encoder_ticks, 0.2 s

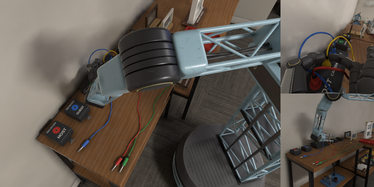R joints -7 82 -30 86 -62 51 -115, 667 -440 94, -18 -95 -26, -98 19 -2, 9, tips 0 -18 158, 30 121 160, 0 15 160, -30 122 159. Torso joints 688. Base. Camera 641 334 856, -12 -58 -81, -98 20 0
1973,2976,1704,3026,1345,2633,743,9,0,-18,158,30,121,160,0,15,160,-30,122,159,688,0,0,2048

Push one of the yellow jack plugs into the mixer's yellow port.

1967,2963,1703,3036,1346,2636,739,27,0,-27,157,30,124,157,0,24,160,-30,124,157,688,0,0,2048
